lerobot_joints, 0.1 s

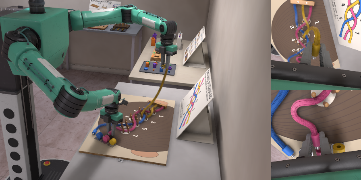R joints 71 35 -106 109 -115 71 16, 467 -121 27, 0 0 -100, 91 -42 0, 17. L joints 97 29 -95 78 96 -90 -71, 693 158 317, 1 0 -100, 87 -50 0, 17. Torso joints 733. Base. Camera 783 -1389 882, -14 89 -42, 98 18 5
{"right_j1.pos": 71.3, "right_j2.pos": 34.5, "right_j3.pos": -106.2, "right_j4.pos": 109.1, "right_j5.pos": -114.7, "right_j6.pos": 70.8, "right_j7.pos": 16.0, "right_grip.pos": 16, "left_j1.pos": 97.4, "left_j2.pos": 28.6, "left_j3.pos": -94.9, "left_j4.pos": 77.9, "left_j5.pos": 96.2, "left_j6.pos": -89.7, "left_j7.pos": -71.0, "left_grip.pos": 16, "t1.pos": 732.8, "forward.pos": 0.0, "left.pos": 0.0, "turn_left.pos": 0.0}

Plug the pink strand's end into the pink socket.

{"right_j1.pos": 71.2, "right_j2.pos": 34.7, "right_j3.pos": -106.3, "right_j4.pos": 108.1, "right_j5.pos": -114.7, "right_j6.pos": 70.2, "right_j7.pos": 15.0, "right_grip.pos": 0, "left_j1.pos": 97.4, "left_j2.pos": 28.6, "left_j3.pos": -94.9, "left_j4.pos": 77.9, "left_j5.pos": 96.2, "left_j6.pos": -89.7, "left_j7.pos": -71.0, "left_grip.pos": 0, "t1.pos": 732.8, "forward.pos": 0.0, "left.pos": 0.0, "turn_left.pos": 0.0}
